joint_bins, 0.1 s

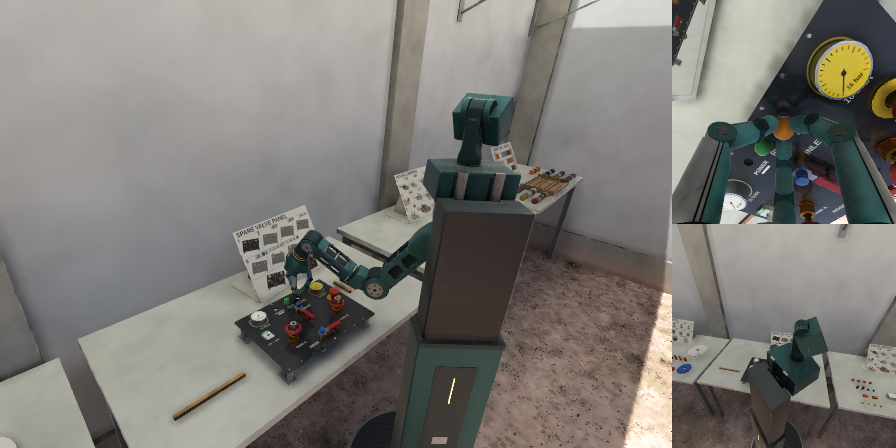R joints -75 30 95 -16 -87 -159, 239 473 98, 0 0 -100, -65 -76 0, 17, tips 0 -16 152, 14 8 152, -15 9 152. Torso joints 677. Base. Camera -894 360 899, 91 -2 -42, 0 -100 4

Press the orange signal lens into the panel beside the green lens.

128 128 128 128 128 128 2 128 128 128 128 128 128 128 128 128 128 128 128 128
